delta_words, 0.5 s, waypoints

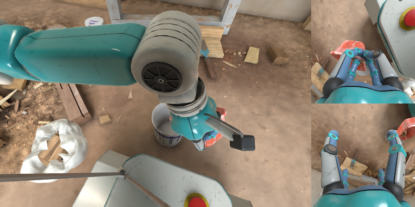R 339 112 315, 1 100 0, -95 0 33, 126, tips 0 -73 123, 72 0 123, 0 72 123, -72 0 123. L 98 304 123, 39 92 -7, -10 -4 -99, 0, tips 0 4 121, 7 0 123, 0 -10 124, -6 0 122. Camera 587, 0 83 56, 100 0 0

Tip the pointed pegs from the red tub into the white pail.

R right 0 L left 7 up 9 away 1 tipnear 7 ccw 2 tipright 5 close 1t500485489i474500480m499531477r526500480
